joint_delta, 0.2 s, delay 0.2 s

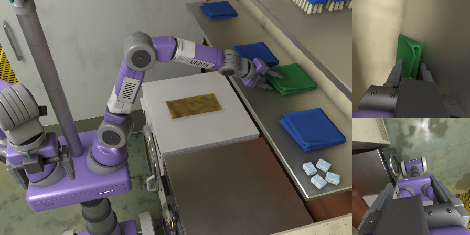R joints -62 29 -34 54 -1 111 30, 363 9 1492, 0 0 -100, 0 -100 0, 94. L joints 64 -6 -21 97 -35 10 -56, 45 772 1386, 0 87 -50, 1 -50 -87, 44. Torso joints 393. Camera 835 198 2091, -69 17 -70, 25 97 0

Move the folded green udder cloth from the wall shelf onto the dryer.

R500500500501500500500500 L442531432440630522375500
